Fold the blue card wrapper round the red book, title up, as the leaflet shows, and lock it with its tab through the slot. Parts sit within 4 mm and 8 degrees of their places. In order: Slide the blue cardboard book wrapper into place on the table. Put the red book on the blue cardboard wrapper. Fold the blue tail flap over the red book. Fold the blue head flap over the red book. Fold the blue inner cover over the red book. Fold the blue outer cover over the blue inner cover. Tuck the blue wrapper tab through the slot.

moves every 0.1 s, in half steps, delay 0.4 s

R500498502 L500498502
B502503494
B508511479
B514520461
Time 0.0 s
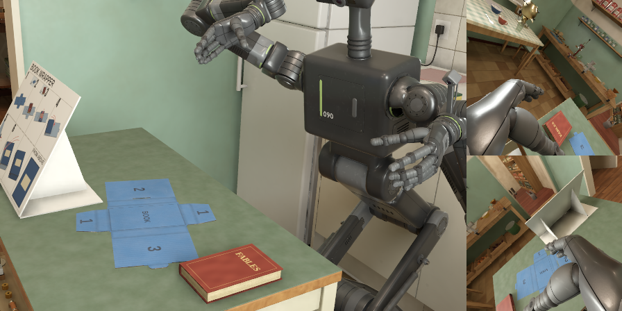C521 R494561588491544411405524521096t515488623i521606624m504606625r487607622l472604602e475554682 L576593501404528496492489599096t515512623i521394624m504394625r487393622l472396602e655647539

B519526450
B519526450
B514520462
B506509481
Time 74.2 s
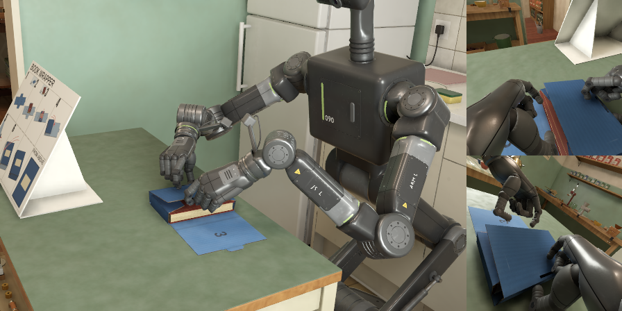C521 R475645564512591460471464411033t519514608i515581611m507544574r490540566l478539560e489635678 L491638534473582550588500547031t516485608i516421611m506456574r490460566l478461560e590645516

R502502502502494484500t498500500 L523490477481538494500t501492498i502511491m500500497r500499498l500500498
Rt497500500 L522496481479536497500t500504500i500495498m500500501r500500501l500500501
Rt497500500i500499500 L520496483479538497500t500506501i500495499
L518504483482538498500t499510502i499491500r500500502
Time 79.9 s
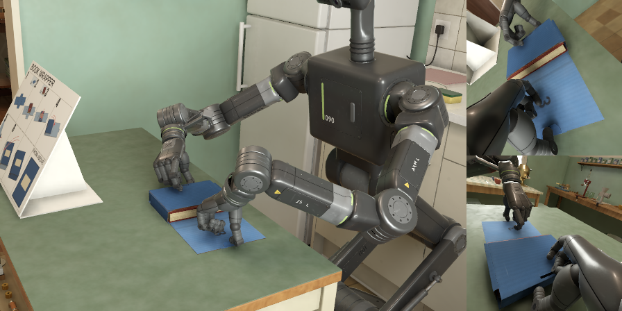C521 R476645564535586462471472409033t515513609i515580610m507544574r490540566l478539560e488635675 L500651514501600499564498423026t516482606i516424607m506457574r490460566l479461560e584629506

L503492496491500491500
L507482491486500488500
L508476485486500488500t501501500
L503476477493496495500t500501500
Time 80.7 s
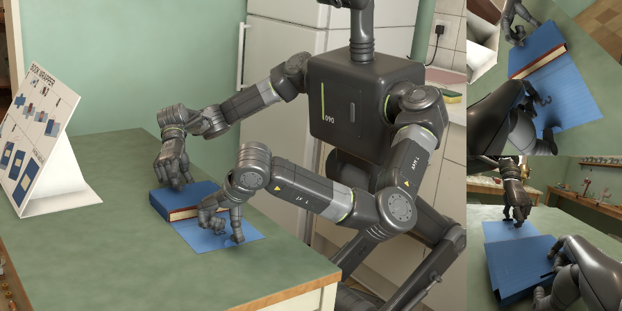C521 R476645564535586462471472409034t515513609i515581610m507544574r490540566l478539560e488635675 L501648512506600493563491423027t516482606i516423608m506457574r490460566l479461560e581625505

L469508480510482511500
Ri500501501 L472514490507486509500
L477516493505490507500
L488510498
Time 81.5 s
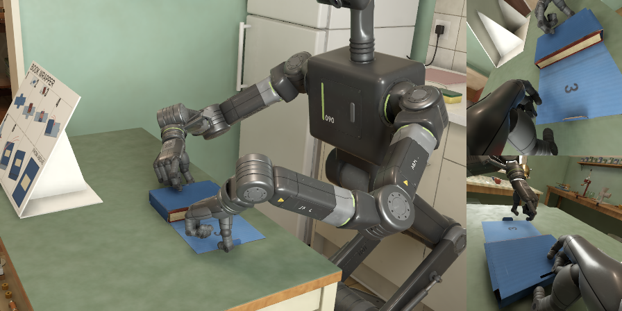C521 R476645564535586462471472409034t515513609i515581610m507544574r490540566l478539560e488635675 L492648503495600505578507437028t516483606i516423608m506457574r490460566l479461560e580626506

L500502502
Ri499501501 L499510504498498500500
Ri499501500 L499514508
L497514510498500498500
L495508511
L495504511
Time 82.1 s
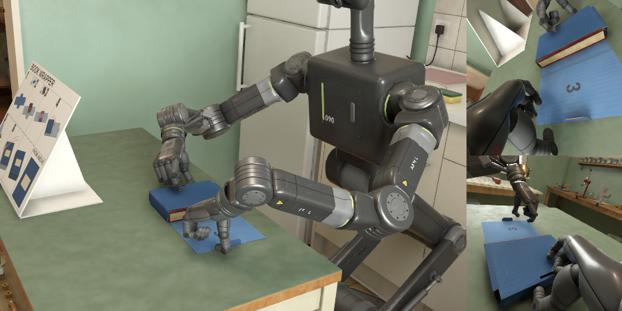C521 R476645564535586462471472409034t515513609i515580611m507544574r490540566l478539560e488634676 L492649503495600504578507438028t516483606i516423608m506457574r490460566l479461560e580626506

L496502513
L496502513
L495502511t501500500
L497498508502500502500
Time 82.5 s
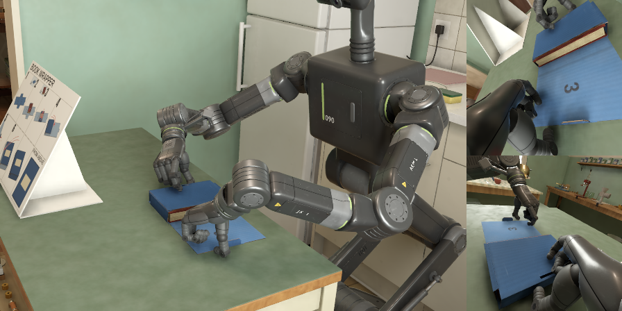C521 R476645564535586462471472409034t515513609i515581611m507544574r490540566l478539560e488634675 L491651505496600503578505438028t516483606i516423608m506457574r490460566l479461560e580627507

L497490506503500504500
L499480506505500507500
L499466508508500511500
L499454510512500515500t502498499
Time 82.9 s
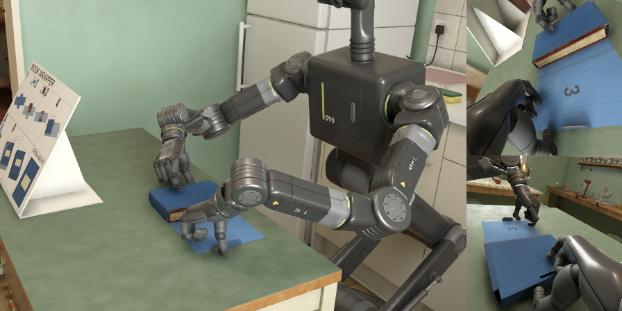C521 R476645564535586462471472409034t515513609i515581611m507544574r490540566l478539560e488635675 L490651506496600503578505438029t515484607i516423608m506457574r490460566l479461560e580627507

L496448513514500516500
L494446515514500514500t503498499
Ri499500500 L491446519512500513500t503498499
L489448524510500511500
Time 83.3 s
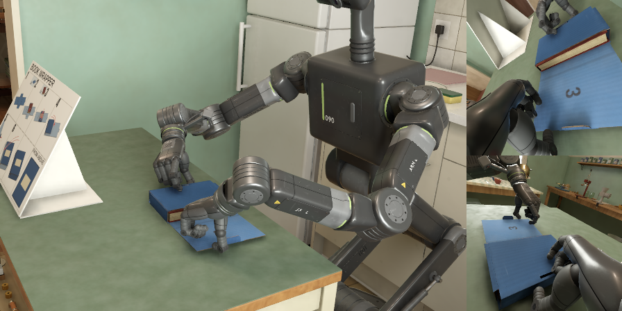C521 R476645564535586462471472409034t515513609i515581611m507544574r490540566l478539560e488634675 L490647506491599506578511438029t515484607i516423608m506457574r490460566l479461560e581627507

L491460521507500509500
Ri500499500 L496476513505500507500
L506500499505502505500
L514524484503504504500
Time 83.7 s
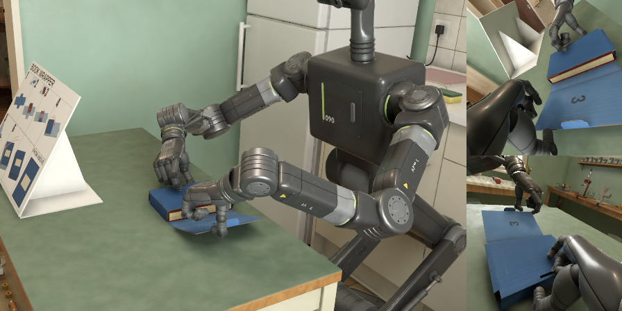C521 R476645564535586463471472408034t515513609i515581611m507544574r490540566l478539560e488634675 L489637509482597514576523439028t516483606i516423608m506457574r490460566l479461560e580627507

L519542473502504502500t500501500
L517552476t499501501
Ri499498500 L510554487500504502500t498501501
L504550499500504502500
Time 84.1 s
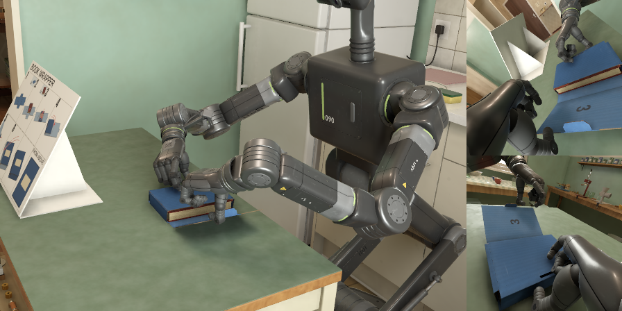C521 R476645564535586463471472409034t515513609i515581611m507544574r490540566l478539560e488634675 L488634510478596518574529440026t518481606i516423608m506457574r490460566l479461560e581628507

L497536510503504504500
L494518517502504502500
L491500521503506504500
L491490523503508504500
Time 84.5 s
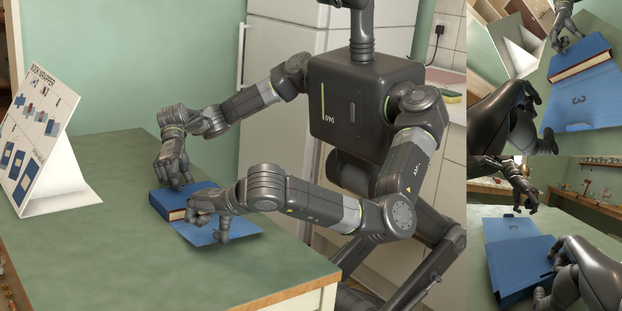C521 R476645564535586463471472409034t515513609i515581610m507544574r490540566l478539560e488634675 L490644506477595519572530438027t516482607i516423608m506457574r490460566l479461560e583631508

L493480521
L494466515502504502500
L497466508502504502500
L501480504
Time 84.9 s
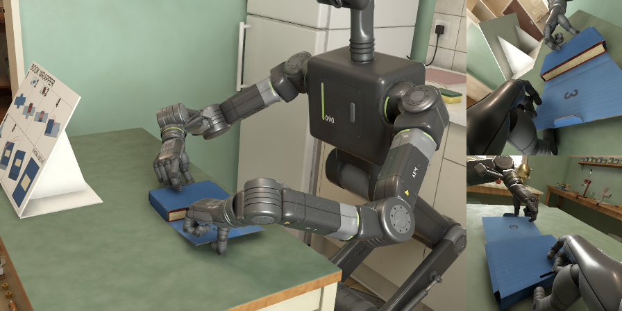C521 R476645564535586463471472408034t515513609i515581610m507544574r490540566l478539560e488634675 L489648509476595522570532436027t516482607i516423608m506457574r490460566l479461560e582633509

Rt501500499i500497499
hold
Rt502500500 L500496500
R502500500
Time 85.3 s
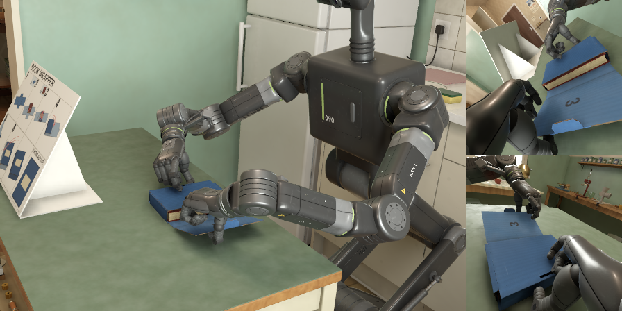C521 R476645564535586463471472408034t515513609i515581610m507544574r490540566l478539560e488634675 L488643512476594524567534434027t516482607i516423608m506457574r490460566l479461560e580631509

Rt502501500 L500494502t500497500i500503500
Rt502501500i499499501 L503484506500502502500t501494500i501505500
L501468510500504502500i501505500
Rt502501500 L496450517502504502500i501505500e487478492
Rt503501500 L491438523502506502500i500505500
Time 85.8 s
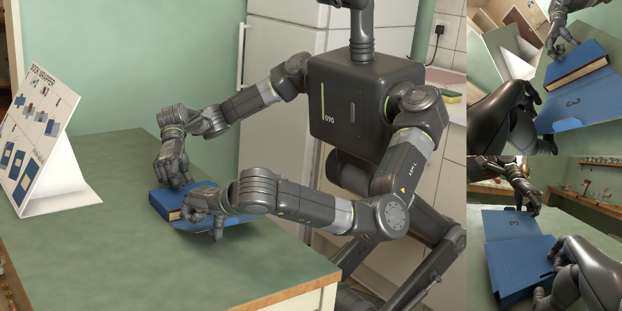C521 R476645564535586463471472409034t516513609i515579609m507544574r490540566l478539560e488634675 L488642512476594524567534434027t516482607i516423608m506457574r490460566l479461560e580631509

L484434534498504498500i500505500
Ri499500501 L478436545493504495500t499504499i500505500
L473446556488502489500i501505500
L470454559486502488500i501505500
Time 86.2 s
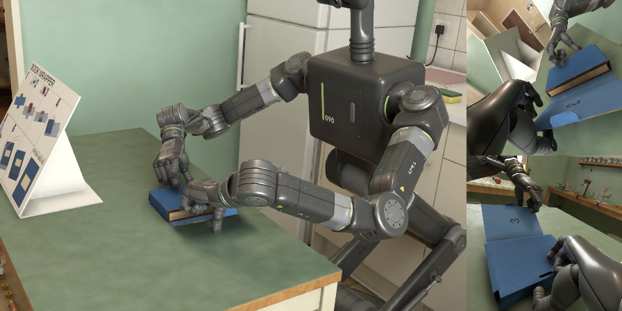C521 R476645564535586462471472409033t516513609i515580610m507544574r490540566l478539560e488635675 L487636514475594525565535433019t517477607i517430608m506457574r490460566l479461560e578628508

L468466563484504486500i501505500
L468474563484504484500i500505500
Rt502500500 L472484558482502484500i500505500
Ri499500501 L476492550482500484500i500505500
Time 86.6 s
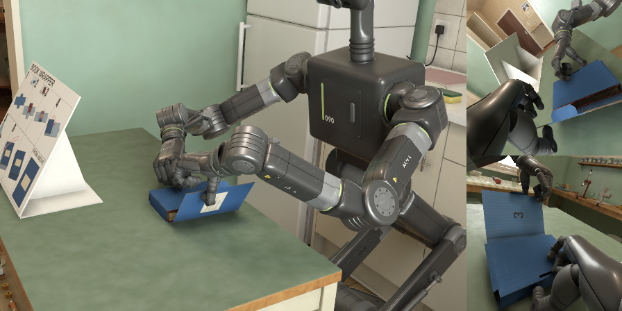C521 R476645564535586462471472409033t517513609i515580610m507544574r490540566l478539560e488635675 L483625523480596521565529430019t516480606i518436608m506457574r490460566l479461560e570621510

L479498541484500488500i501505500
Ri499501501 L483500537488500489500i501505499
L486502530491500491500
Ri499501500 L489504524491500491500t501495499i501504497m500500499r500500499l500500499
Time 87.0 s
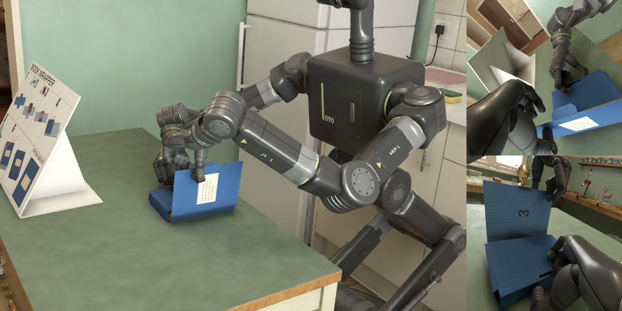C521 R476645564535586462471472409033t517513609i515580610m507544574r490540566l478539560e488635675 L477621534491599510566513426016t516481606i518442608m506457574r490460566l479461560e561613514

L492506515491500493500t501488497i501508494m500500497r500500497l500500497
L496508513491500493500t502482495i503513490l501500497
L499510508493500495500t502484495i503512492m500500497r500500497
L499516506495500495500t502483494i502513494m500500497r500500497l501499497
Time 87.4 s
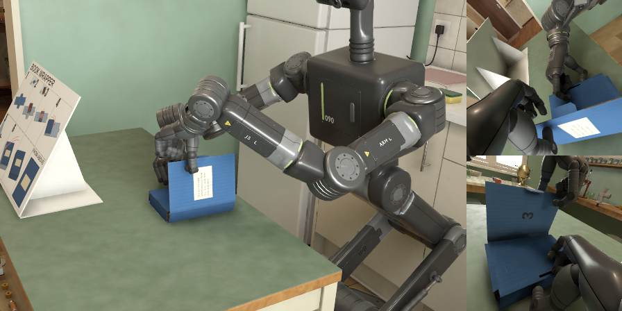C521 R476645564535586462471472409034t517513609i515580611m507544574r490540566l478539560e488635675 L474621541499600502566502425014t516481606i519447607m506457574r490460566l479461560e555609519

L497522504496500497500t503481491i503513493m500500497
L497528504496498497500t503482489i503514490m500500497r500500497
L497526504498498498500i504516486m500500497r500500497l500500498
Rt500500499 L497526506500498498500i504517484l500500498
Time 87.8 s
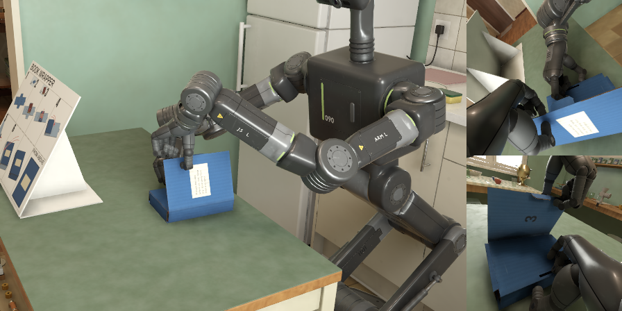C521 R476645565535586462471472409034t518513609i515580610m507544574r490540566l478539560e488635675 L473622543503600496566495425001t516471607i521455602m506454574r490460563l479461557e553607521

L497522504500498500500t503485489i504517485m500500497r500499497l500500498
L497518504500498500500
Li504518484m500500497l500499499
Rt500500501
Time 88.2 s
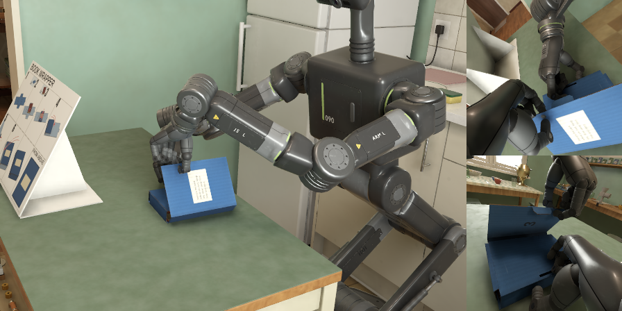C521 R476645564535586462471472409034t518513609i515581610m507544574r490540566l478539560e488635675 L472627544506600492566490425000t516467608i520452607m506454569r490460559l479460554e552608522

Li505519483m500500497r499499499l500499499
hold
hold
Ri500499501 L502494498504498503500t502492496i502511492
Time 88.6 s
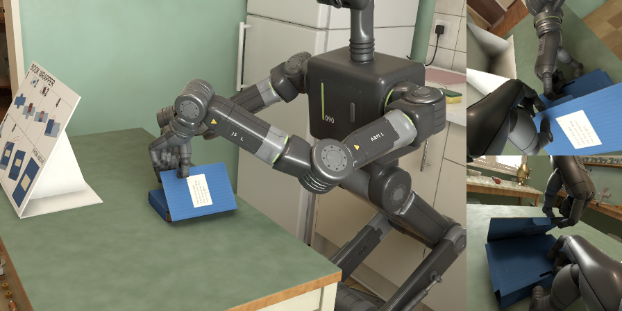C521 R476645564535586462471472409034t518513608i515581610m507544574r490540566l478539560e488635675 L472629545507599491566488426000t516467608i520451607m506454566r490459557l479459552e552609523

Rt499500500 L501488496507496505500t501500500i500501500m500500501r501500500
L503476490509494509500t500501500i500499500
L506468485512490511500t500502499i500499500
Rt499500500 L509462479512490513500t500503500i500499500
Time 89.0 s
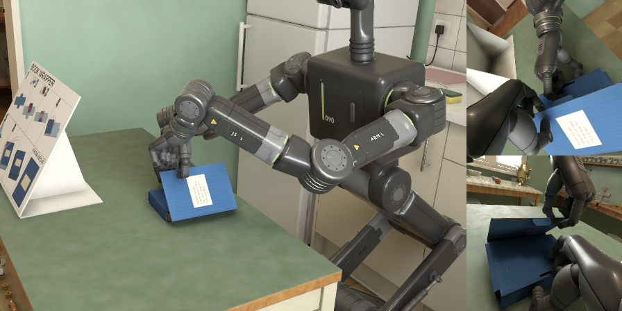C521 R476645564535586462471472409034t517513609i515581610m507544574r490540566l478539560e488635675 L472629545507599491566488426000t516467608i520451607m507454563r490458556l478459551e552609523

Rt499500500 L513458474514488512500t500503500i500498500
Ri499499500 L516450466516488516500t500507500i498488500m500501504r499500503l501502502
L518446457519486520500t500510499i498482500m500502507r499501504l500502505
L526454452519486524500t499514502i497479500m500502507r500503505l500502505
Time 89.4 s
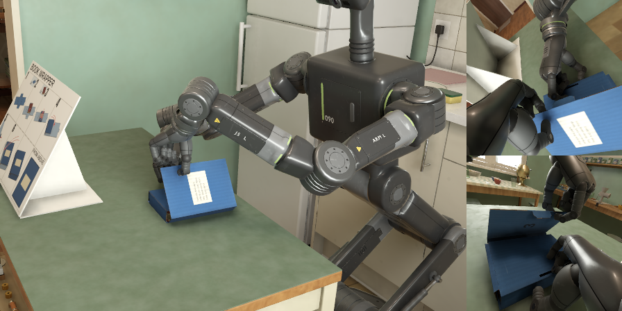C521 R476645564535586462471472409034t516513609i515581611m507544574r490540566l478539560e488635675 L472625543503600496570496428002t516469608i520450608m507454564r491458556l478459551e554610520

L534466449521486523500t498515508i497481501m500501505r500501506
L545478444522484525500t498509506m500500503
L552490438520484528500i499494501r500499503l501500502
L558498436520486528500t500499497m500500501r500500502e585558470
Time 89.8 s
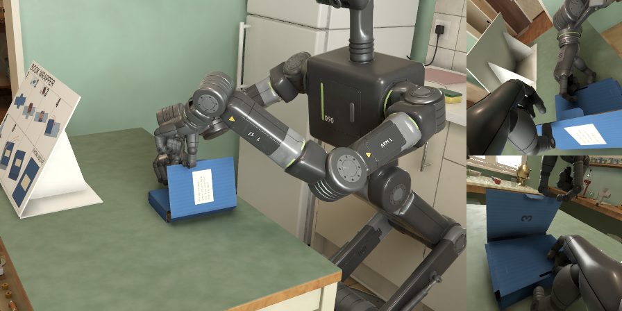C521 R476645564535586462471472409034t516513609i515581611m507544574r490540566l478539560e488635675 L474616536491599507575511435017t516478608i518436608m507456569r490459560l478461554e561612514

Ri500498500 L560506435520488528500t502497496
L562522439518488528500t502497496l500500502
L563544445518486528500t501498497
L551562459516486526500m500500501
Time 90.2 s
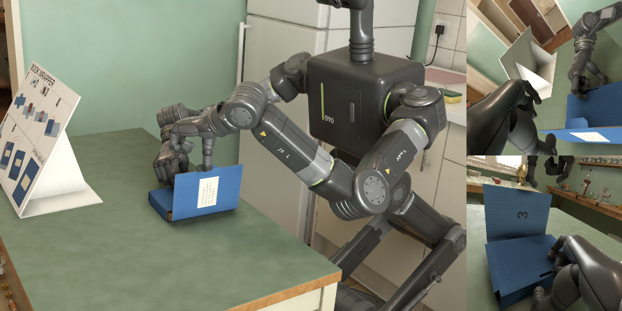C521 R476645564535586462471472409034t516513609i515581611m507544574r490540566l478539560e488635675 L482612526472594518577533446036t514489614i515421609m507456573r490460565l479461557e575623507

L533572475513488524500
L515582492511490521500
L504584503510492517500
L491574521505494509500
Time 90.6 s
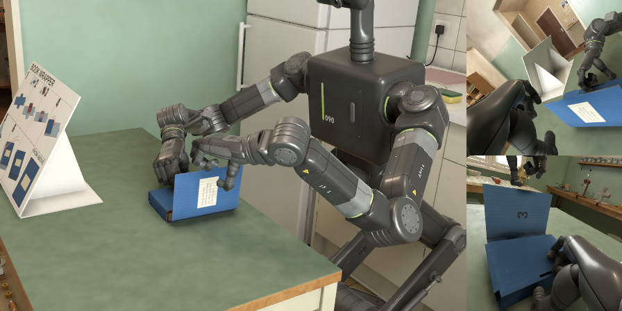C521 R476645564535586462471472409034t516513609i515580610m507544574r490540566l478539560e488635675 L493617514453584526573554458032t516486609i515421609m507457574r490460566l479461559e593637507

L481560537503494504500
L474540546
L476528546
Ri500499500 L484514530
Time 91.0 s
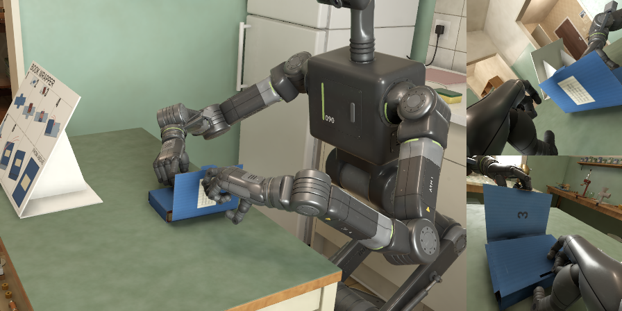C521 R476645564535586462471472409034t515513609i515580610m507544574r490540566l478539560e488635675 L495633513440575529568566468032t516486609i515421609m507457575r490460566l479461560e601649516

hold
hold
hold
L490500517
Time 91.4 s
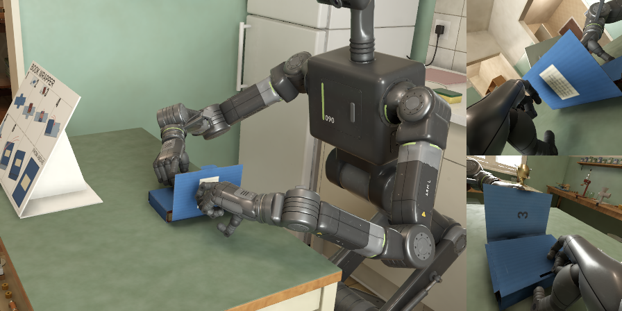C521 R476645564535586462471472409034t515513609i515580610m507544574r490540566l478539560e488635675 L490641521439574528568567469032t516486609i515421609m507457575r490460566l479461560e600653521

L480502533498498498500
R500500502502504500500 L468504551497498496500
R501500504500512500500 L465504555497498494500
R499500508500524502500i499499501 L468504551497498494500
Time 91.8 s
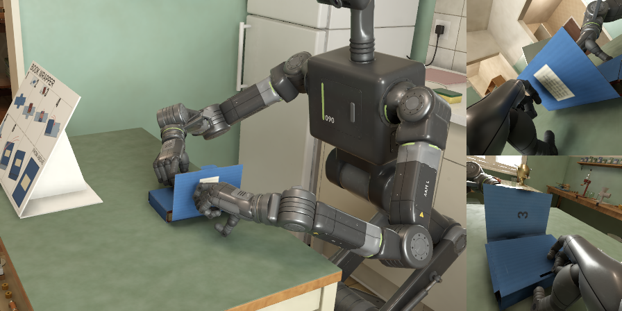C521 R476645564535586462471472409034t515513609i515580610m507544574r490540566l478539560e488635675 L489641522439574528568567470032t516486609i515421609m507457575r490460566l479461560e600653522

R498502512500534502500 L477502539497498494500
R498500514500538500500 L484500528497498494500
R498502512500536500500 L487500524497498494500
R501500510500532500500i499499500 L491502519497502492500
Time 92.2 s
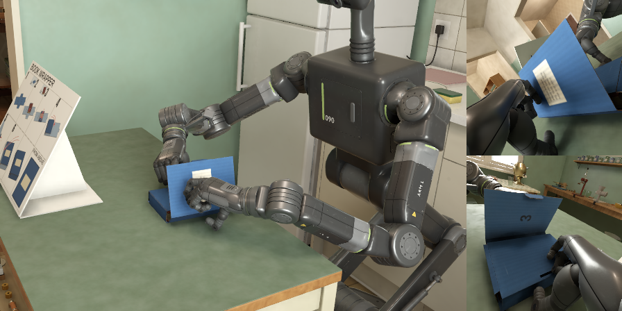C521 R476645565532586460464472411034t515513609i516580610m507544574r490540566l478539560e489635677 L483643532442577526570564469032t516486609i515421609m507457575r490460566l479461560e595654525

R501500510500526500500 L494500517497506492500
R501500508498526500500 L496500515495512495500i500499501
R499500508500528500500 L496500513495514495500
R497500506500532502500t502500500 L497500510497516494500
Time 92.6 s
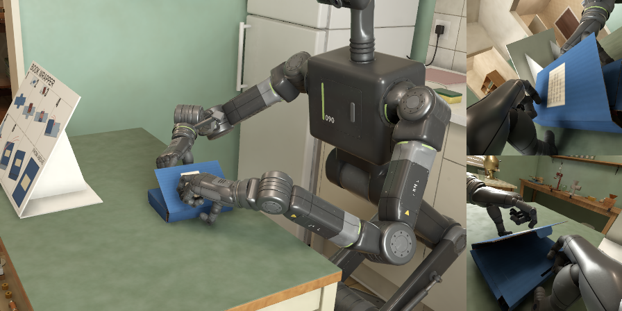C521 R475645567521586454445471422034t514513609i515580611m507544574r490540566l478539560e491637681 L480643537445580524573560469032t516486609i515421609m507457575r490460566l479461560e592654526

R495500507502538502500 L497498510497514494500
R493500507504540501500e515526476 L499498510497512492500
R491498507504542501500e512522468 L499496508495512493500
R491498505508540499500i499501500 L499496506495512493500
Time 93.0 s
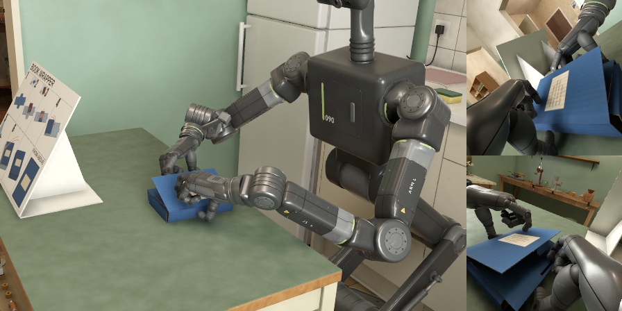C521 R474645568512586450432471433034t515513609i515580611m507544574r490540566l478539560e495641681 L479644539450583526573556461033t516486609i515420610m507457575r490460566l479461560e588651524

R491500505511536492500t502500501 L499496506495512495500i500501499
R492504503516528482500 L501498506497512494500
R492508501519522475500 L503498506497514494500
R494510501521516473500i498502501 L503500504495518495500
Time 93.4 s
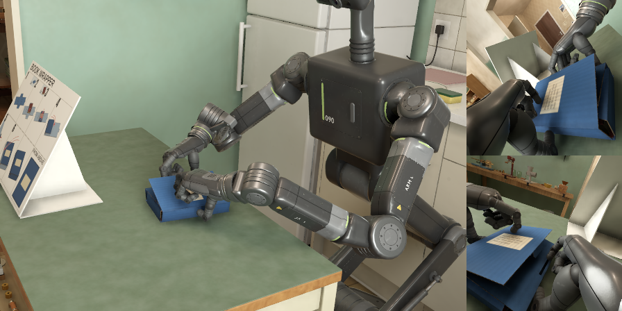C521 R471646570498588452417472452033t515513609i515579611m507544574r490540566l478539560e497646676 L479644541457586528572552453033t516486609i515419610m507457575r490460566l479461560e585648522

R494514501519508475500t506501499 L503502506495520495500
R496516499513498480500t508502498i497503503 L503502506495520495500
R499516496512488482500t510503498i496504504 L503504508495518495500
R501516494508484487500i495505506 L501504506496512497500i500502501
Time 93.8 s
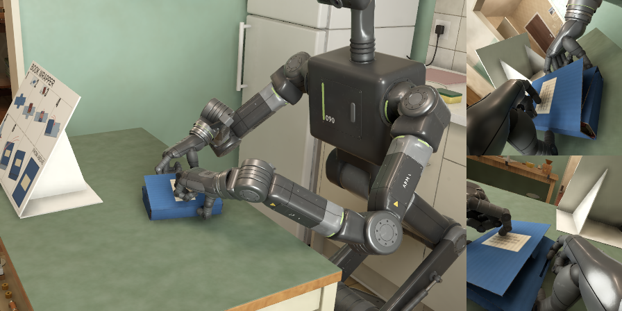C521 R470646570502592461408487463034t511512611i517578608m507544574r490540566l478539560e495645667 L479643542462588530568548445033t516486609i515420609m507457575r490460566l479461560e581645521

R505518493509486489500t511503498i495506506 L501504504497508496500
R505520493505492491500t511502498i495508506 Li500501502
Ri495509507
Ri495510507
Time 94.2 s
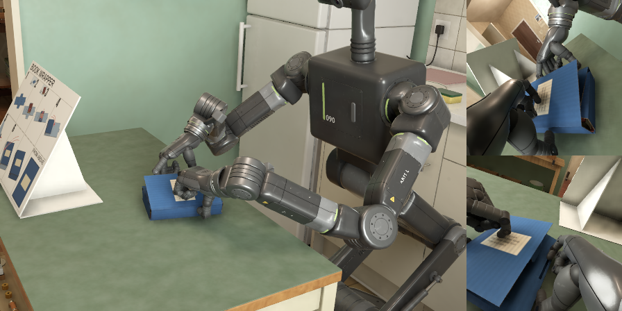C521 R470645570511594467410495457033t511513610i516577607m507544574r490540566l478539560e493643664 L480643542468589531563545437032t516486609i515420608m507457575r490460566l479461560e578642520

Rt510503498i495511508
Ri495512507
R507518493503500494500
R507514495500500500500i495513506 Li500500502
